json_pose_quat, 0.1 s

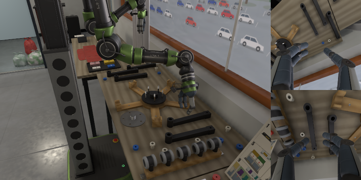R 434 -415 170, 0 1 -100, 5 100 1, 36, tips 0 -27 145, 12 26 147, -12 26 147. L 452 298 382, 0 0 -100, 58 81 0, 41, tips 0 30 145, 12 -29 147, -12 -29 147. Base. Camera -15 -1109 740, 24 83 -50, 96 -29 -3
{"right": {"position": [0.434, -0.415, 0.170], "rotation": [0.001, -0.025, -1.000, -0.003], "gripper": 0.036, "thumb": [0.000, -0.027, 0.145], "index": [0.012, 0.026, 0.147], "middle": [-0.012, 0.026, 0.147]}, "left": {"position": [0.452, 0.298, 0.382], "rotation": [0.000, -0.305, -0.952, -0.001], "gripper": 0.041, "thumb": [0.000, 0.030, 0.145], "index": [0.012, -0.029, 0.147], "middle": [-0.012, -0.029, 0.147]}, "base": [0.000, 0.000, 0.000]}

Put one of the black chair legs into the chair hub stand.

{"right": {"position": [0.433, -0.414, 0.170], "rotation": [0.000, -0.026, -1.000, -0.002]}, "left": {"position": [0.451, 0.299, 0.382], "rotation": [-0.001, -0.305, -0.952, 0.000], "gripper": 0.042}, "base": [0.028, -0.021, 0.013]}
